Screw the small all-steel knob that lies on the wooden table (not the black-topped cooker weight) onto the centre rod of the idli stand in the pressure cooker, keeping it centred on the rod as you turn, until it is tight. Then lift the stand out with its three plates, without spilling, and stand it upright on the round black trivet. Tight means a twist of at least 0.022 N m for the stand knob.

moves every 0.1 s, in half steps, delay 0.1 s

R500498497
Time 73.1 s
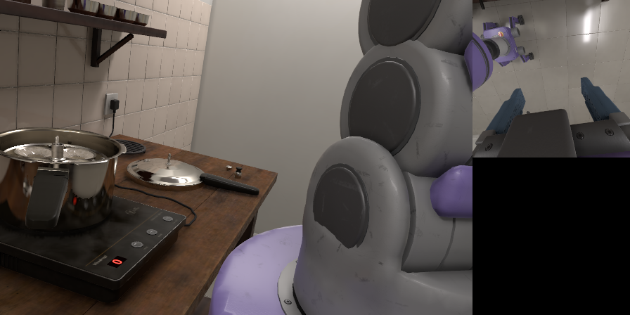C515 R578515432500600500518500598094e578435376

B500498500
B500494500
B500488500
B500481500
B500474500
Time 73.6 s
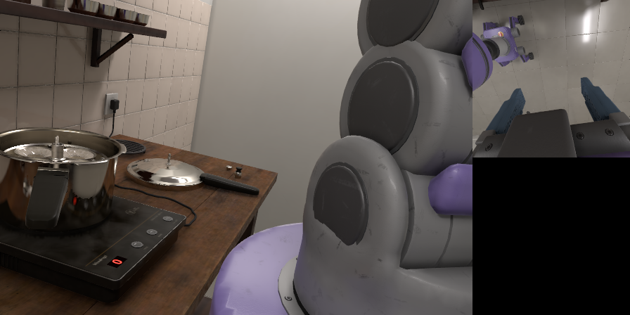C515 R578515434500600500518500598094e578435379

B500468500
B499462500
B499457500
B500453500
B500449500
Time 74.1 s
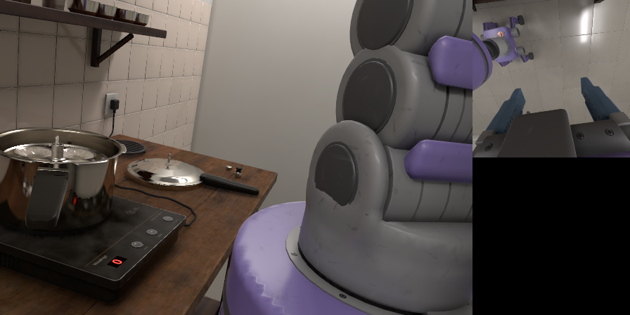C515 R582515454500600500518500598094e581435397

B499444500
B499440500
B500436500
B500433500
B499431500
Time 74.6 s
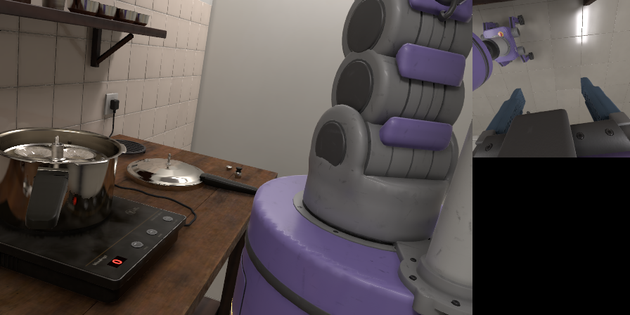C515 R588515486500600500518500598094e587435428

B499429500
B499428500
R499498502 B500427500
B500427501
B499427501
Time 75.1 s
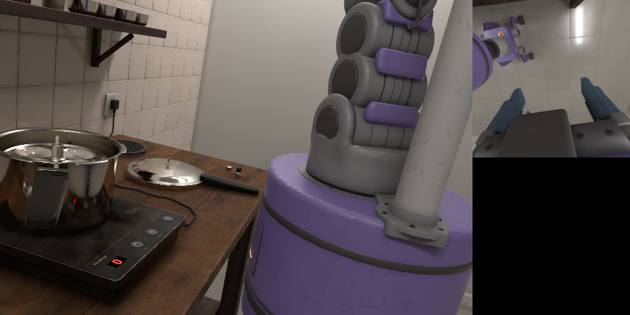C515 R596515525500600500518500598094e595435465

B499428500
B499430500
B500432500
B500435500
B499438500
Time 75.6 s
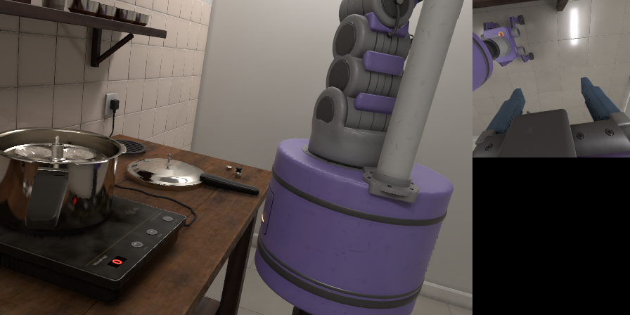C515 R603515563500600499518501598094e603435504

B499441500
B500445500
B500449500
B499454500
B499459500
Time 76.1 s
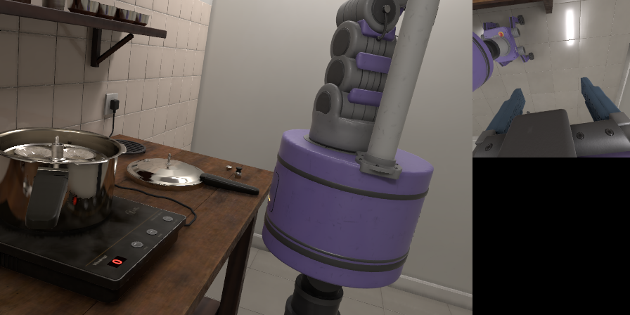C515 R609515593500600499518501598094e609435534

B500465500
B500471500
B500477500
B500483500
B500489500
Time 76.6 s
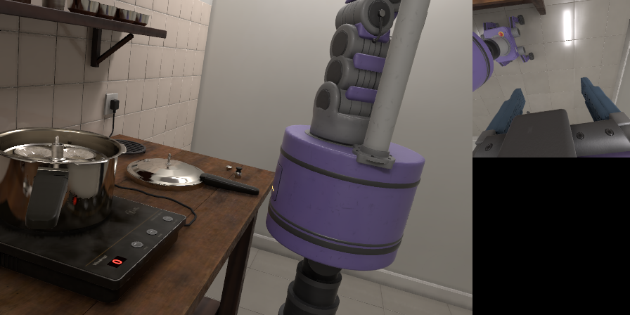C515 R612515609500600499518501598094e613435551

hold
hold
hold
R487502498
R472512502500504500496
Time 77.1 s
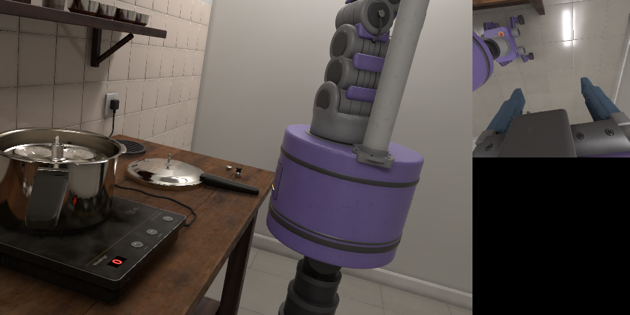C515 R612515610500600500518500598094e613435553

R449524502500506500500
R429532503500508500497
R411538500500510500500
R404540497500512500497
R401542497502512501500
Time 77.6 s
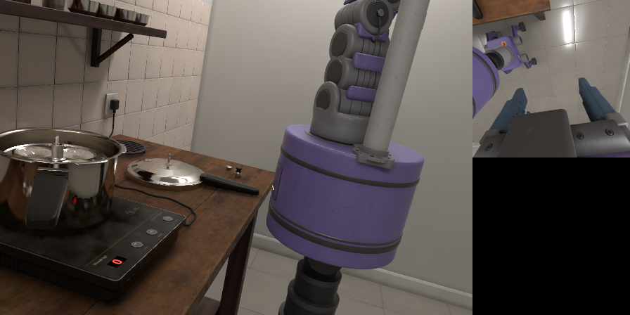C515 R595523611501600499525500597084e607436557

R401544497502512501496
R399544496502510501500
R399542496502510501497
R401542497502512501500
R400544494499512502496
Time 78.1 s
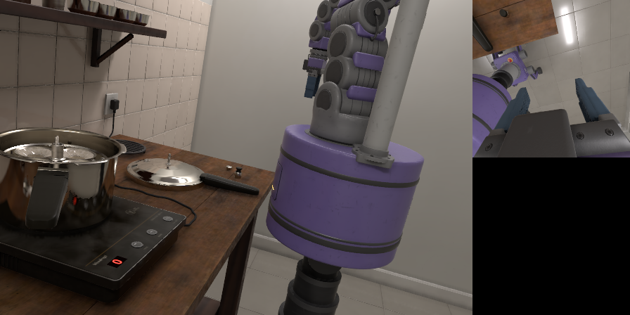C515 R568536611501600500535500594077e591439566

R401544497500512503500
R401544497502512501497
R404548497502512501500
R408556497502510501497
R414562496502510501500
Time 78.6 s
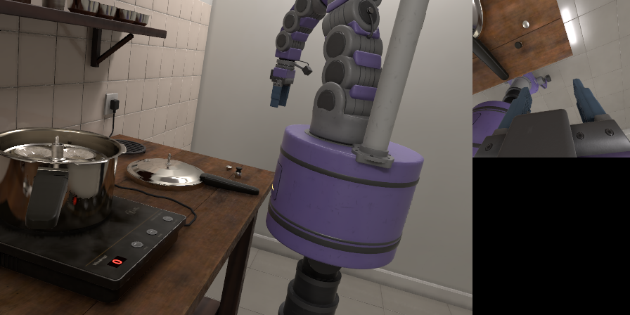C515 R542550610501600499546500589067e569444575

R418566497503512502496
R425574497502512501500
R430578498500512503497
R436586496500512503500
R444586499502510501497
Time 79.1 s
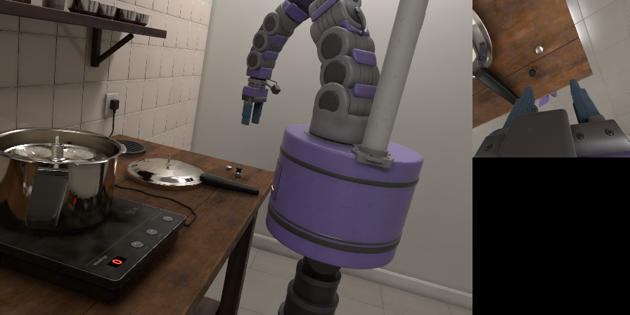C515 R521570610501600499555500583060e546457583

R452584497502510501500
R464576496502510501500
R475554497
R486530499503504502500
R494512498
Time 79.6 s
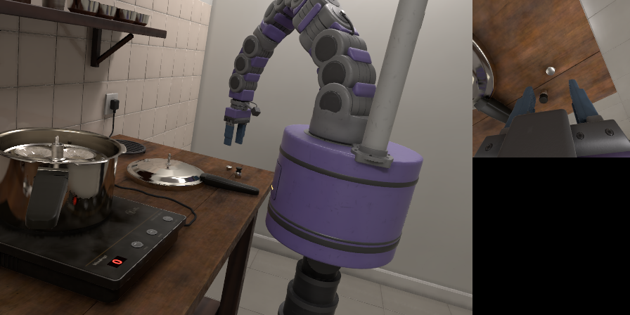C515 R510590610501600499561500579057e530474588

hold
hold
hold
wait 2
R504496498
R504494498
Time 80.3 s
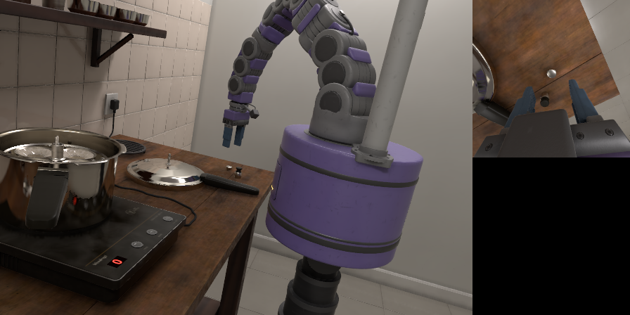C515 R509591610500600500562500578057e529475588

hold
hold
hold
R502510497500480500497
R502522497500456500494
R502532497500438500500
